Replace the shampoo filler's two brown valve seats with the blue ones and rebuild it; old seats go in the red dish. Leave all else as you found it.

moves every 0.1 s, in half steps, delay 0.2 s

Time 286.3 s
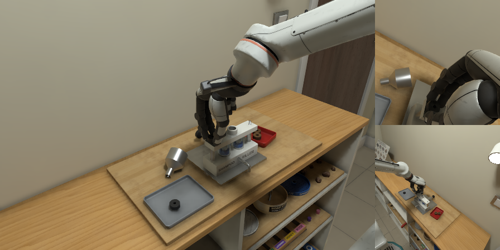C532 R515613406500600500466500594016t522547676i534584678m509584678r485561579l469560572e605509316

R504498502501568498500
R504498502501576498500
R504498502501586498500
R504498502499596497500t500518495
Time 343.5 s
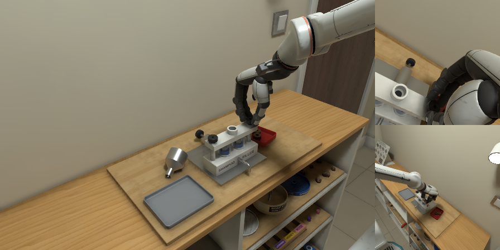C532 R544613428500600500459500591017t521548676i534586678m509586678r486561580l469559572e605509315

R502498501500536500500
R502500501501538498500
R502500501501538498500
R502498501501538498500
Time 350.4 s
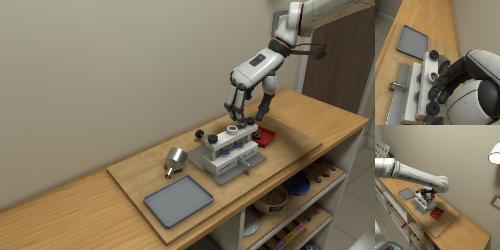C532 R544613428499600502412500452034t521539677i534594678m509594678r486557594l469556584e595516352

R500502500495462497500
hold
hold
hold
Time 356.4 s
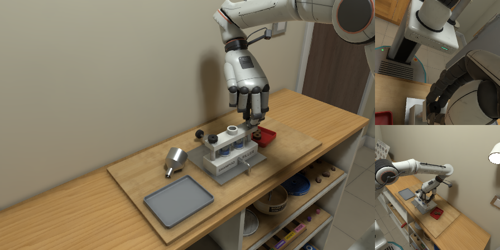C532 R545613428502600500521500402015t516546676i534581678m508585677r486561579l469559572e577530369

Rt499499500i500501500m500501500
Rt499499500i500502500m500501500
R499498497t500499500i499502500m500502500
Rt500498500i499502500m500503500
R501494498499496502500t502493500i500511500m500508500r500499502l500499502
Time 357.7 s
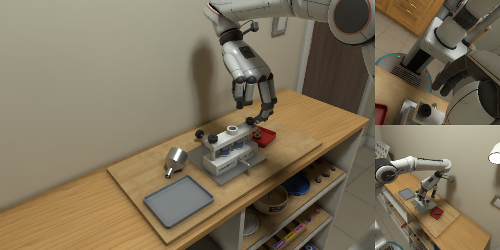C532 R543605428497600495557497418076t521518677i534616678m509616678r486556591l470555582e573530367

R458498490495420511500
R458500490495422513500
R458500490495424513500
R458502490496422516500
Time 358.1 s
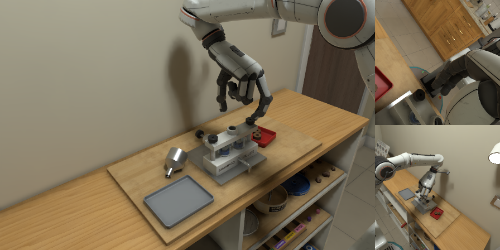C532 R533605426495599488593500463077t521517677i534616678m509616678r486557593l470555585e568528360

R458504490497422519500
R460504491500424522500
R459506492502424523500
R460506491501426525500
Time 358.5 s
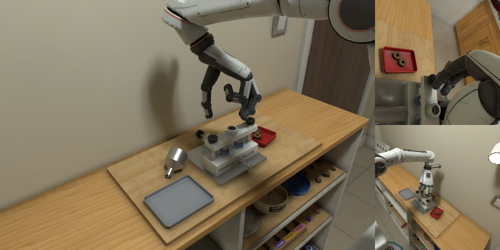C532 R522606423492597479595514529077t521517677i534616678m509616678r486557594l470555585e570522351

R460508491500426527500
R460508491501426528500
R460508491502428530500
R462510491503428533500
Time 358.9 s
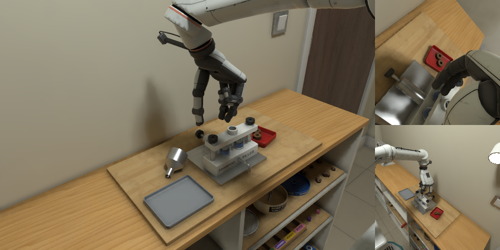C532 R512608421490595472559529575077t521517677i534616678m509616678r486557594l470555585e578516342

R463512492504428536500
R466512492505432534500
R468510492503438533500
R471512494503444533500
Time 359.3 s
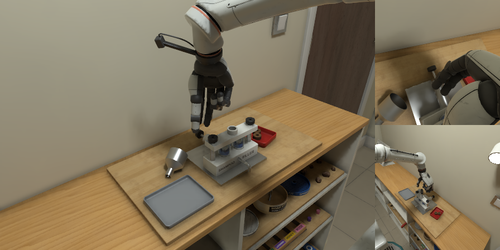C532 R504611419486593466509535593077t521517677i534616678m509616678r486557594l470555585e585513337

R475512496504452531500
R479512498503456529500
R479512498503458529500
R481514497503458529500
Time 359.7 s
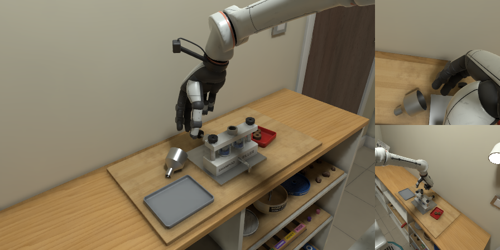C532 R497615417483590461458529586077t521517677i534616678m509616678r486557594l470555585e587513339

R483516498503458529500
R483518498501460528500
R485518499501460528500
R488520501502460530500
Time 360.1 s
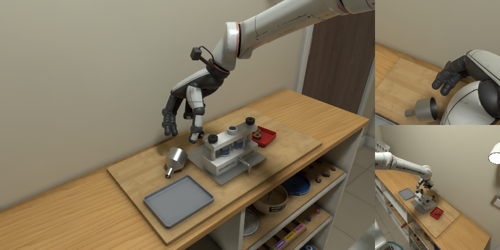C532 R492619416480588457427516566077t521517677i534616678m509616678r486557594l470555585e584516347

R495520502502468526500
R499514502502480519500
R502506501499490511500
R502500501497496505500
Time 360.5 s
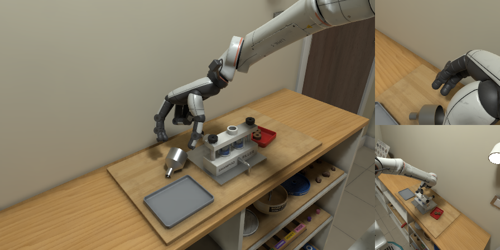C532 R490623416477586454411501546077t521517677i534616678m509616678r486557594l470555585e581520356

hold
hold
R501502498t500501500i500499500m500499500
R504524497500502500500t500505500i500495500m500495500
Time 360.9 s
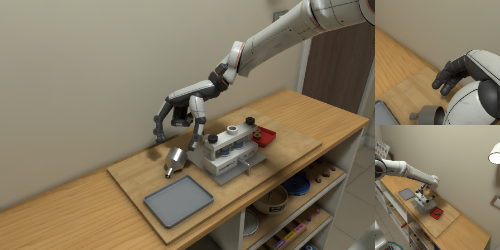C532 R490623416476585453410499544077t521517677i534616678m509616678r486557594l470555585e581521358

R504548497500504500500
R503552499t500505500i500495500m500495500
R503540499t500504500i500495500m500495500
R503522499t500504500i500495500m500495500
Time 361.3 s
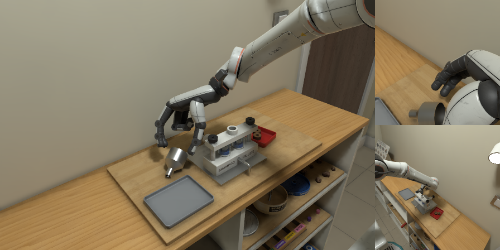C532 R490630416476585453411500545069t521521677i534612678m509611678r486557594l470555585e580523360

R503512499t500504500i500495500m500495500
Rt500504500i500496500m500495500
Rt500504500i500496500m500495500
Rt500504500i500496500m500495500
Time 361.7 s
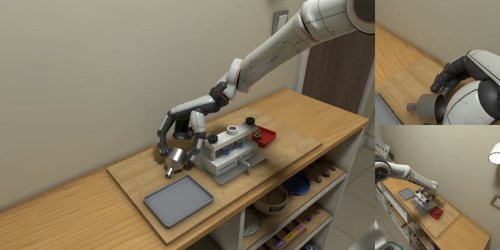C532 R490635416475585453411500546057t521526677i534605678m509604678r486557594l470555585e579524362

Rt500499500i500496500m500495500
Rt500499500i500496501m501500500
Ri500496501
Ri500495500
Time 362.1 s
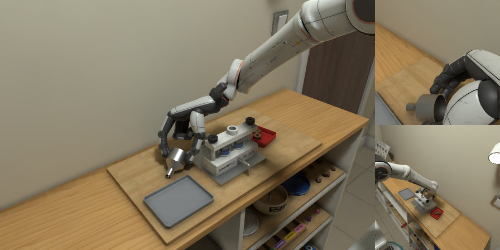C532 R490635416475585453411500546053t521526677i534600678m509600678r486557594l470555585e579524362

Rt500504499i499498499m500498499
Rt500510499i499496499m499495499r500501498l500501498
Rt501516497i499494498m499492498r500500496l501501496
Rt501517497i499492498r500500496
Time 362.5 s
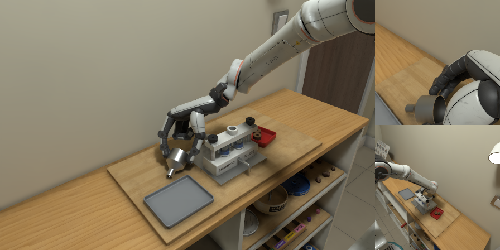C532 R490635416475585453411500546052t521526677i534598678m509601678r486557594l470555585e579524362

R503494499i499491498m500492498r500500496l501501496
R501490498r500500496l501501496
R501484498r500501496
R501478498r500501496l500501497
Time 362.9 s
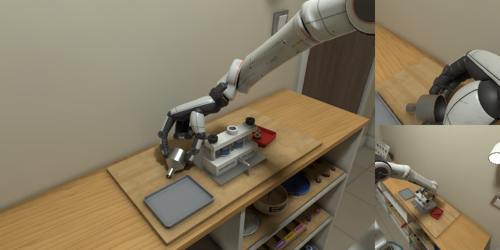C532 R490634416475585453411499546049t521528676i534598678m509600678r486557588l470557579e579524361

R503470499r500501496l500501497
R503460499503500499500
R502448496510500489500r499501496l500501497
R501438494518500478500
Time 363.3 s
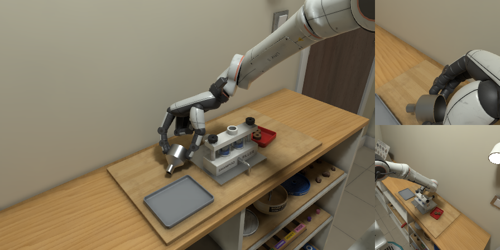C532 R490630416475585453411499546049t521528676i534598678m509600678r486558583l470558576e581522358

R505428494526500471500
R514420494530500468500r500502499l500501499
R523422494531500466500
R531426496534500466500
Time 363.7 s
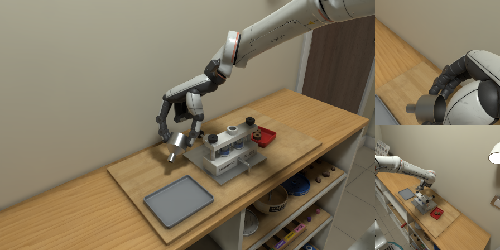C532 R491616416490594467412507547049t521528676i534598678m509600678r486559580l469559573e584515345

R542434497534500466500
R550442499534500466500
R556450500535500466500
R564460499535500466500
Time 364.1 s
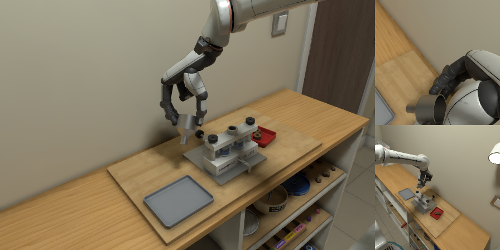C532 R502600417517598493416518552049t521528676i534598678m509600678r486560580l469560573e590511333

R568470499533500467500
R570482500533500467500
R561494500530500473500
R549504501524498476500
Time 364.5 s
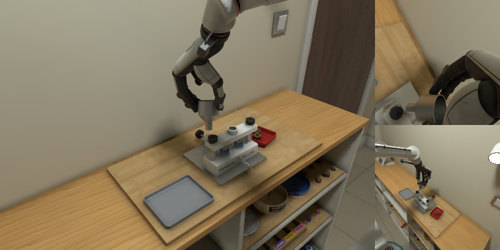C532 R515594418537592515421522557049t521528676i534598678m509600678r486560580l469560573e597509324

R534512500516498481500
R519514498511500488500
R507510499
R503504499
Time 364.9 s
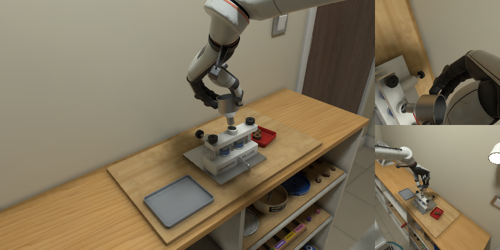C532 R525594419549582529424524561049t521528676i534598678m509600678r486560580l469560573e600509321

hold
hold
hold
hold
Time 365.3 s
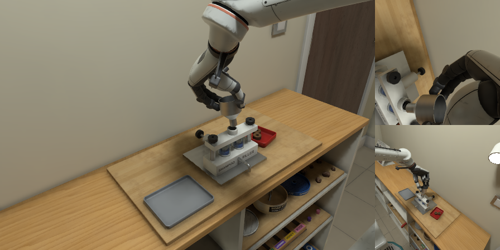C532 R525595419551581530425525561049t521528676i534598678m509600678r486560580l469560573e599509321

R502500501
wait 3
R501500498503498499500
R500504496504498500500
R500508496
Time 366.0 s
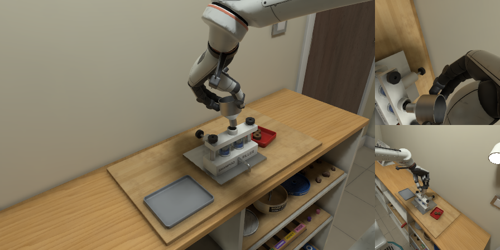C532 R525595419551581530425525561049t521528676i534598678m509600678r486560580l469560573e599509321

R504508497
R502506501
R502504501
R499502502
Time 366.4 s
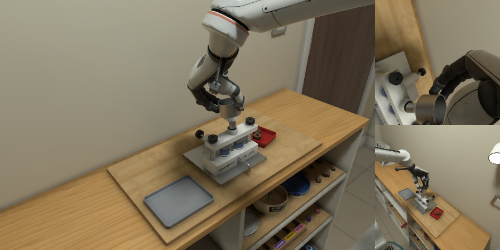C532 R525597419550580532424524561049t521528676i534598678m509600678r486560580l469560573e599509321

R499502502502500501500
R505500498507500508500
R513496493512500515500
R520496488516500522500
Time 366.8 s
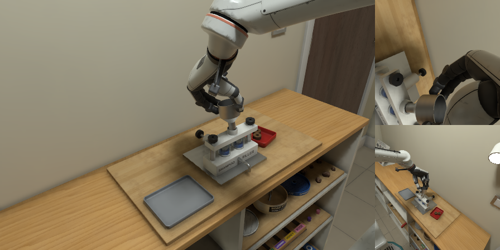C532 R525598419549581533424521561049t521528676i534597678m509600678r486560580l469560573e600509320

R521498486518498523500
R515500488514498516500
R508502493509500509500
R504502497
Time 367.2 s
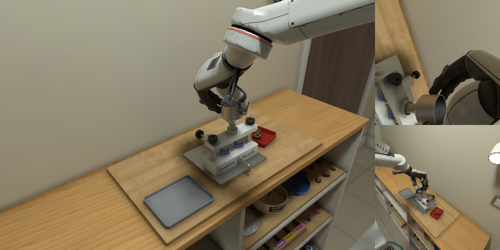C532 R527598417536582543422502562049t521528676i534598678m509600678r486560580l469560573e611509312

hold
hold
R502506501
R502512501
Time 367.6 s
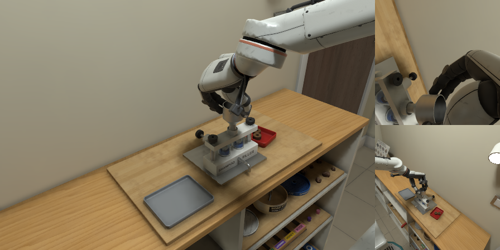C532 R528598416535582545422500562049t521528676i534598678m509600678r486560580l469560573e612509312

R502510501
R503508499
hold
hold
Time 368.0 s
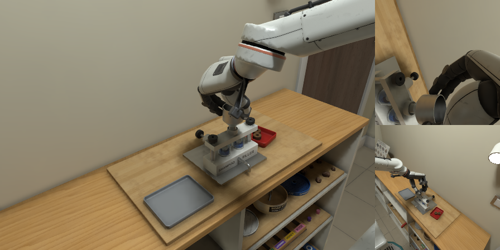C532 R528601416535582544422500562049t521528676i534598678m509600678r486560580l469560573e611509312

R502500501499502502500t501512499i499494499m500494498r500501499
Rt500504500i500498500m500498500
R502500501500500500500t500499500i500501500m500501500r500499500
Rm500502500r500499500
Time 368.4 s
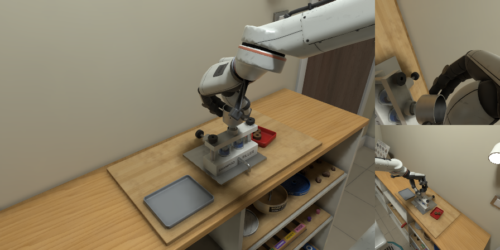C532 R528601416535583544422500563051t521527677i534598678m509600678r486561579l469560573e611509312

Rt500499500i500502500m500502500
R503498499t500498500i500503500m500502500
R503492499t500495500i500508500m500507500r500500502l500499502
R502486501t500490500i500514500m500512500r500499505l499500504
R500478500t500489500i500515500m500514500l500498505
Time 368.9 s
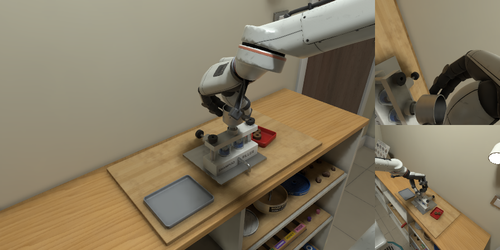C532 R528600416535582544422500563058t521524677i534602678m509604678r486560580l469560573e611509312

R500470500t501493500r500498509l502497508
R500460500t501498500l502496505
R504458500496500503500r500499506l501499503
R511452497488506514500t500501500l500500503
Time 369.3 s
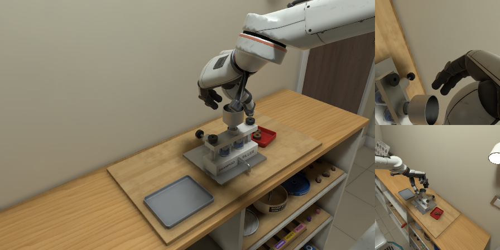C532 R528593416535583544422500563082t521514677i534617678m509617678r486557590l470556582e613509311

R517446493477514527500r499500503
R526436489468520535500
R531432484464522540500l501499501
R531438484465522538500
